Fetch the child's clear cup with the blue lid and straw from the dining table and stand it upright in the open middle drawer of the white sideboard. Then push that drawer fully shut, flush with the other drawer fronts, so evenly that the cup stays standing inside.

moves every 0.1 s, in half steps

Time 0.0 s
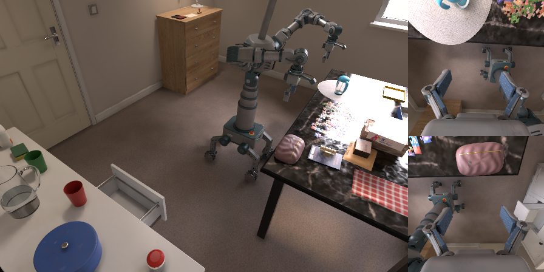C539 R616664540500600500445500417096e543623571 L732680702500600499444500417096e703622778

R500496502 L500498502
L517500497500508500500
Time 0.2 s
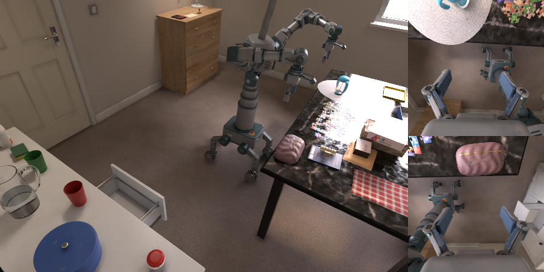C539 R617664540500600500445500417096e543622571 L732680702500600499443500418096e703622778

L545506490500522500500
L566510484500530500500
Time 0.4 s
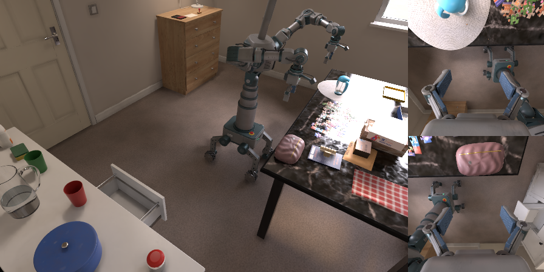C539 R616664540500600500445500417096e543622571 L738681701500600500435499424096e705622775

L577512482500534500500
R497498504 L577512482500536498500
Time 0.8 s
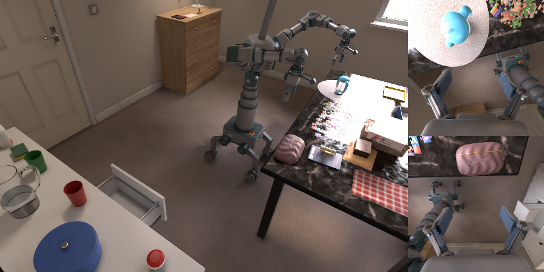C539 R616664540500600500445500417096e543623571 L755684696499600500418499443096e711623764

L577512480498536498500
L577516482498536498500
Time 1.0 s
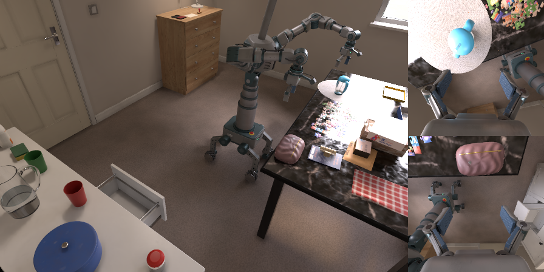C539 R616664540500600500445500417096e543623571 L764685694499600500411499455096e714625758

L572522483500536498500
L559534487500534498500
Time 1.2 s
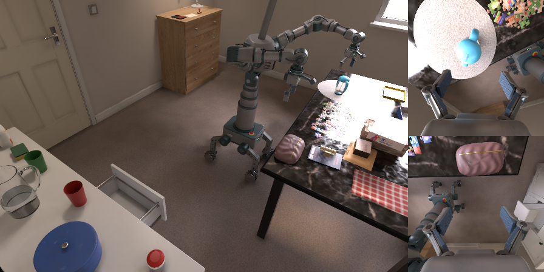C539 R616664540500600500445500417096e543623571 L771688692499600500406499467096e717627752

L541542489498530498500
L523534496498520498500
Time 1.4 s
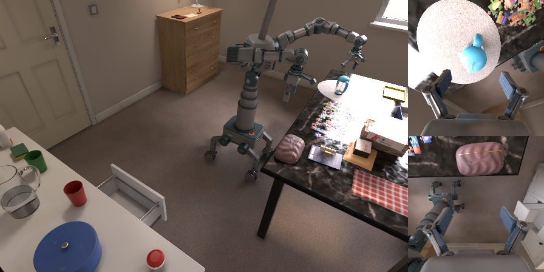C539 R616664539499600500445500417096e543623571 L775693691499600500403499477096e719631748

L508514501500508498500
hold
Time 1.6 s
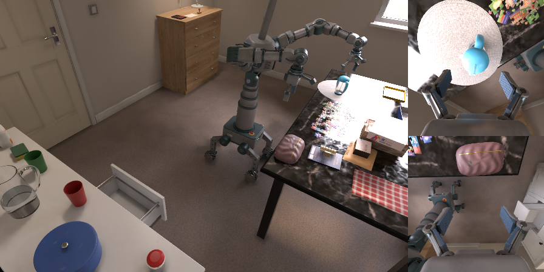C539 R616664540499600500445500417096e543623571 L776694691500600500402500479096e719632747

hold
hold
hold
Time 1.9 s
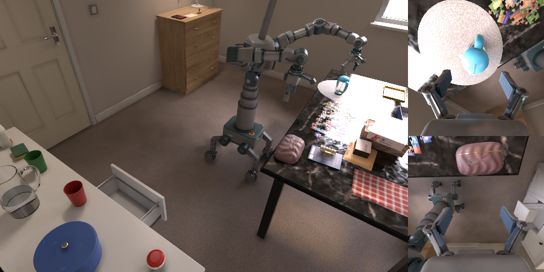C539 R616664540500600500445500417096e543623571 L776694691500600500402500479096e719632747

hold
L497496504
hold
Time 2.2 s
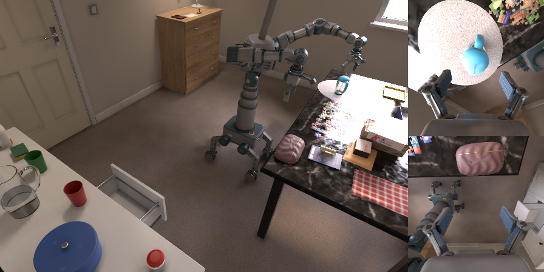C539 R616664540500600500445500417096e543623571 L776694691500600500402500479096e719632747

L497496504
hold
hold
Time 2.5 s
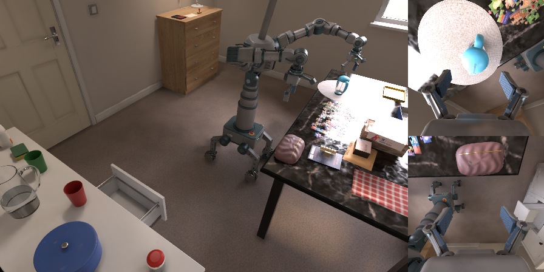C539 R616664540500600500445500417096e543623571 L776694691500600500402500479096e719632747

L500528502
L502560502
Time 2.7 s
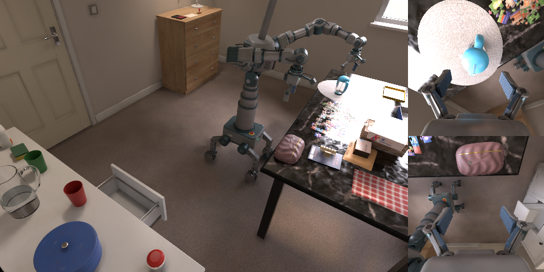C539 R616664540500600500445500417096e543623571 L776696691500600500402500479096e720632747

L502574500
L502570500498502500500
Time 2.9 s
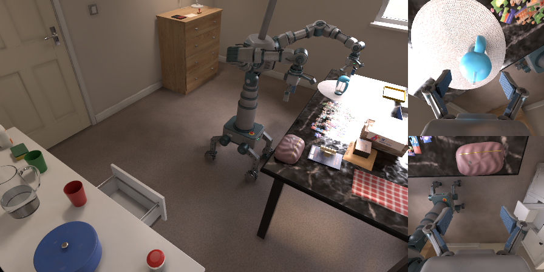C539 R616664540500600500445500417096e543623571 L776705691500600501402500479096e721636747

L500556500
L500540502498500500500
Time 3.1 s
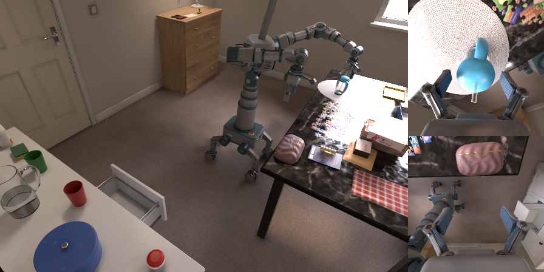C539 R616664540499600500445500417096e543623571 L776712690500600500402500479096e722639746

L500520502
hold
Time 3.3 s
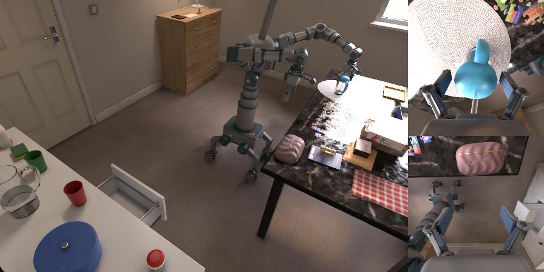C539 R616664540499600500445500417096e543623571 L777715690500600500402500479096e722640746

hold
L498498502500500500473
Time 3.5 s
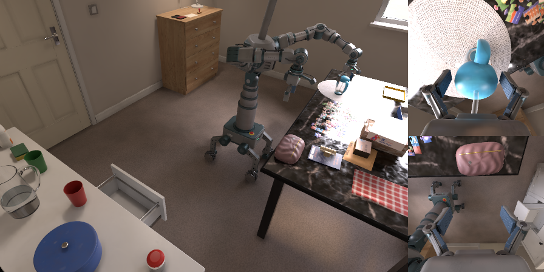C539 R616664540500600500445500417096e543623571 L777715690500600500402500479096e722640746

hold
hold
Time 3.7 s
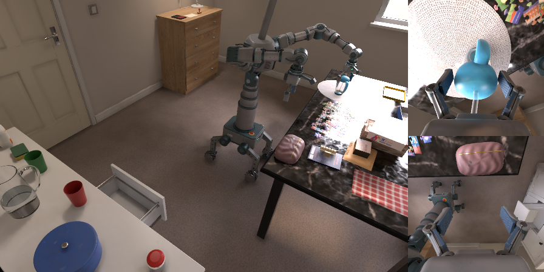C539 R616664540500600500445500417096e543623571 L776715690500600500402500479083e722640746

hold
hold
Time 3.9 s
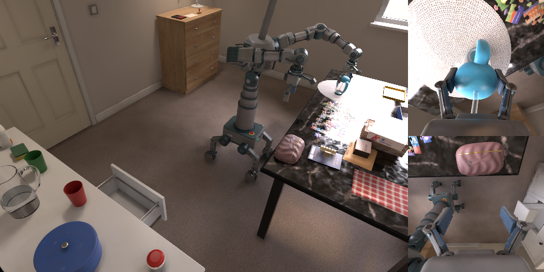C539 R616664540500600500445500417096e543623571 L777715690500600500402500479073e722640746

hold
L500496502500500500495
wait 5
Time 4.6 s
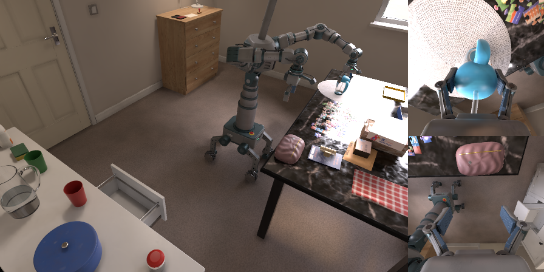C539 R616664540499600500445500417096e543623571 L777715690500600500402500479073e722640746

L498468502
L497436504500502500500
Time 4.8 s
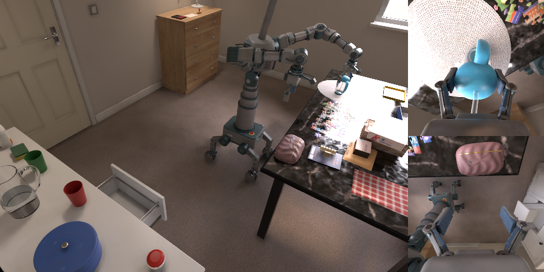C539 R617664540499600500445500417096e543623571 L777713690500600500402500479073e722639746

L490412508500506500500
L481404517500510500500
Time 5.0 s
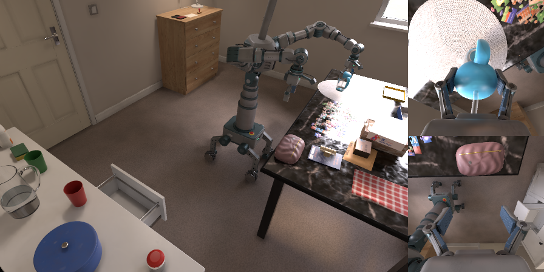C539 R616664540499600500445500417096e543623571 L776704691500600500402500481073e720635748

L462414531500512500500
L442432548500510502500
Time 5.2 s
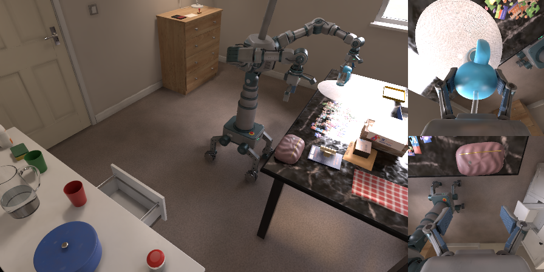C539 R616664540499600500445500417096e543623571 L772694694501600500401501486073e718631753

L429456562500510502500
L422474567500512502500
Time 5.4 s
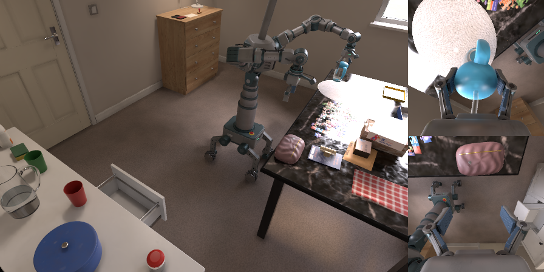C539 R616664540500600500445500417096e543623571 L765689700501600499401501490073e714629763

L418486570500512502500e467516591
R500496502 L416490570502510502500e467530587
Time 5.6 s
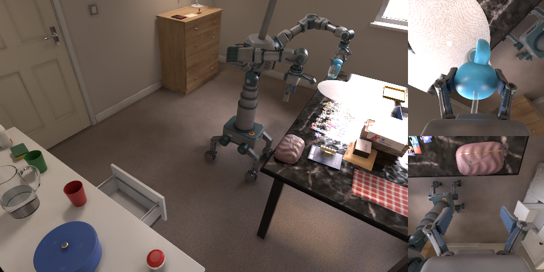C539 R616664540500600500445500417096e543623571 L756687707501600499400501494073e710630774

L416490568502510502500e466540581
L416490568502510502500
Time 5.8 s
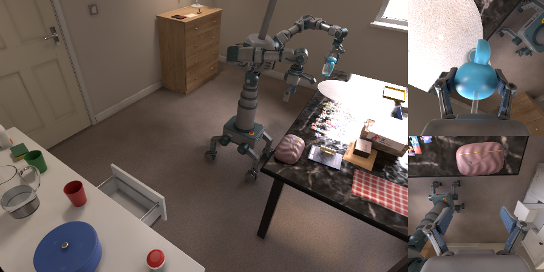C539 R616664540500600500445500417096e543623571 L747687714501600499400501498073e706635784

L416490568502512502500
L418490566502512502500
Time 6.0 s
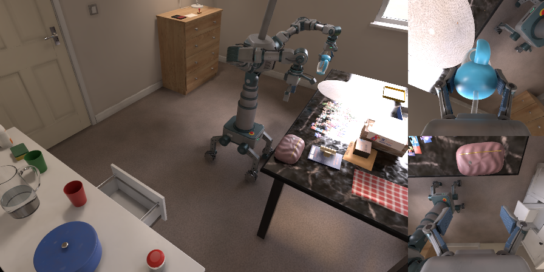C539 R616664540500600500445500417096e543623571 L738686721502600499400502502073e701641792

L423492563501510504500
L435492553501508504500
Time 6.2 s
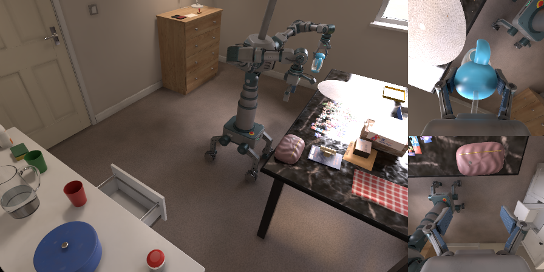C539 R616664540500600500445500417096e543623571 L730685728501600499400501506073e697650799

L462496531
hold
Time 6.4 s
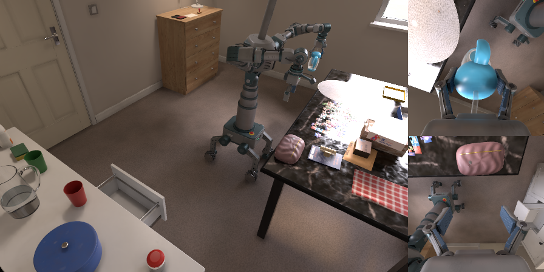C539 R616664540500600500445500417096e543623571 L725685732501600499400501508073e695656802

hold
hold
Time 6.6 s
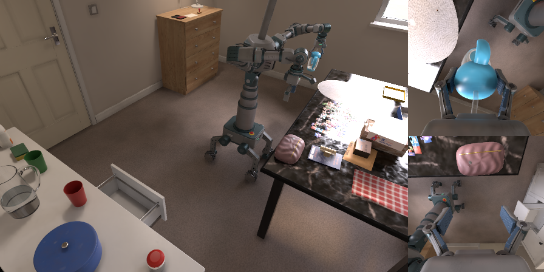C539 R617664540499600500445500417096e543622571 L725685732500600500400500508073e695656802

L498496502
hold
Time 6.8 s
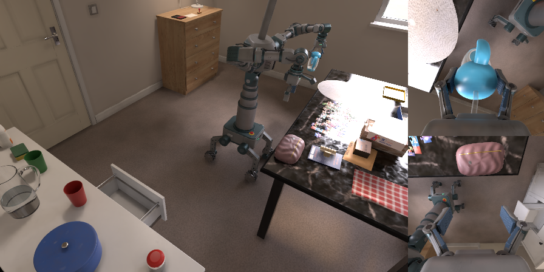C539 R617664540499600500445500417096e543622571 L725685732500600500400500508073e695656802

L498496502
hold
L496496501
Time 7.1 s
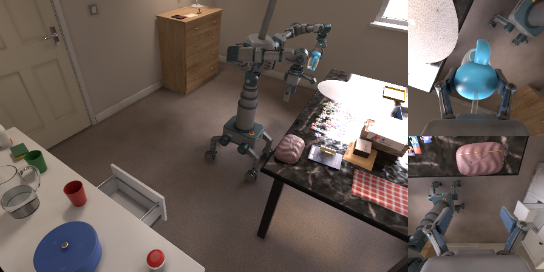C539 R617664540499600500445500417096e543622571 L725685732500600500400500508073e695656802

hold
L498496502
hold
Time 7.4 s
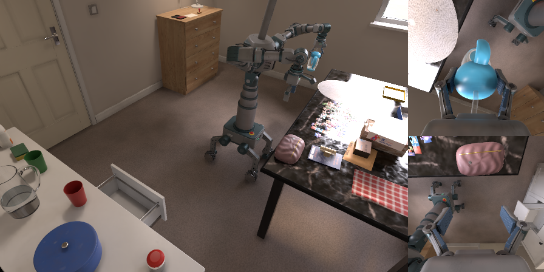C539 R617664540499600500445500417096e543622571 L725685732500600500400500508073e695656802

B500499499
B501495496
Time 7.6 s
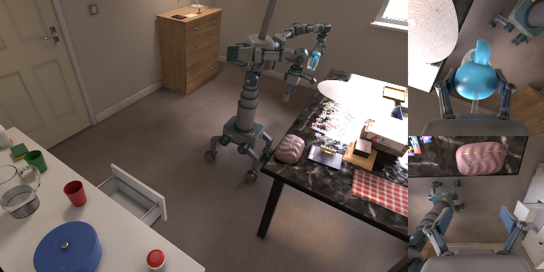C539 R616664540499600500444500417096e543622571 L725685732500600499400500508073e695656801

L498496500 B502490491
B503485485
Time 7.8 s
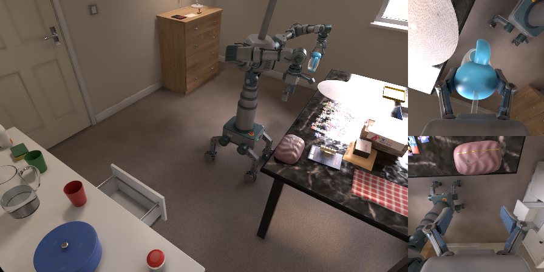C539 R613663538499600500443499418096e541622570 L725685728500600499400500510073e696656798

B503480480
B504474476
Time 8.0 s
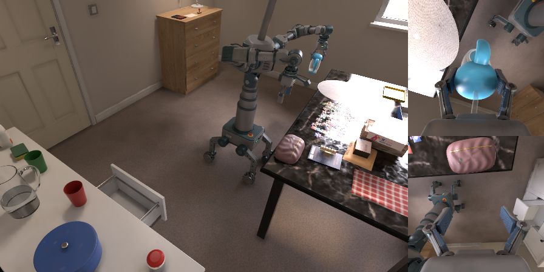C539 R606663533499600500440500420096e535623567 L724685719500600499401500513073e697655791

B505469471
B505465466
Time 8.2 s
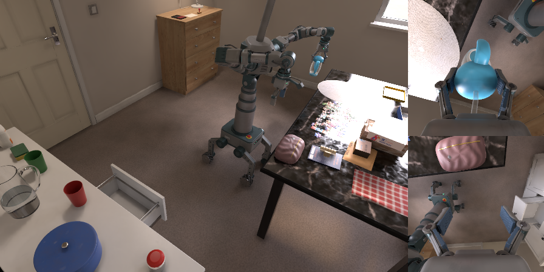C539 R595663526499600500437500423096e527623564 L722685706500600499402500518073e698655781

B505461462
B506457458
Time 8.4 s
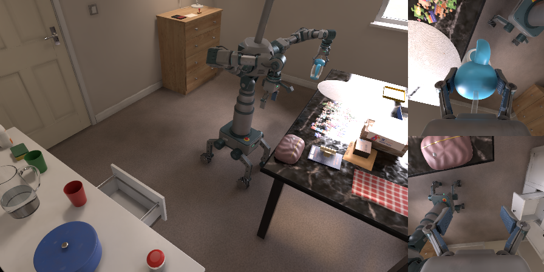C539 R581664518499600500432500427096e516623561 L718685691500600500403500524073e699655768

B507453453
B507449450
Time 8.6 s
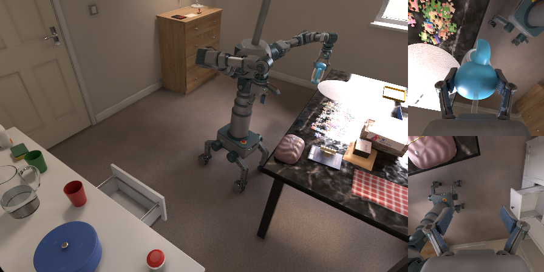C539 R563664510500600500427500432096e503623557 L713685672500600500405500531073e700655751

B508444446
B508442444
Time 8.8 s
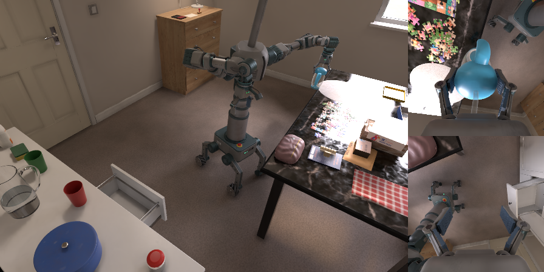C539 R543664502500600500421500438096e487623555 L706685651499600500408500539073e699655732

B508438440
B508435438
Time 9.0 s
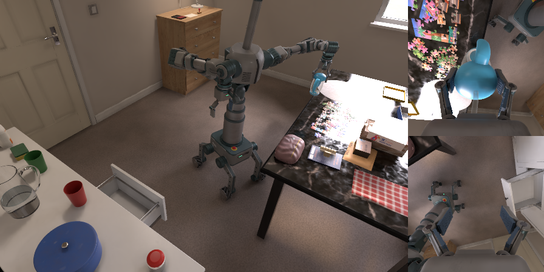C539 R519664496500600500416500446096e468623553 L695685629499600500412500547073e696655710

B508434436
B508431433
